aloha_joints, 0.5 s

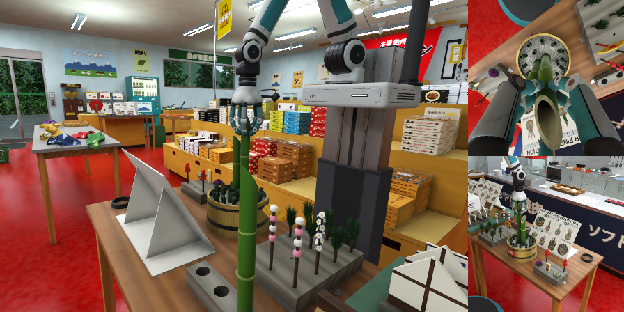R joints 15 22 128 0 29 -20, 451 -102 1083, 0 0 -100, 100 9 0, 25, tips 0 -19 146, 19 -6 146, 12 17 146, -13 17 146, -20 -6 145. Torso joints 887. Base. Camera 1012 577 1190, -59 -78 -22, -80 60 2
[0.257, 0.383, 2.241, 0.001, 0.514, -0.351, 0.16, 0.000, -0.019, 0.146, 0.019, -0.006, 0.146, 0.012, 0.017, 0.146, -0.013, 0.017, 0.146, -0.020, -0.006, 0.145, 0.887, 0.000, 0.000, 0.000]

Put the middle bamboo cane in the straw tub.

[0.257, 0.416, 2.237, 0.001, 0.484, -0.351, 0.06, 0.000, 0.005, 0.131, -0.015, 0.006, 0.120, -0.009, -0.012, 0.121, 0.011, -0.011, 0.120, 0.012, 0.003, 0.121, 0.887, 0.000, 0.000, 0.000]
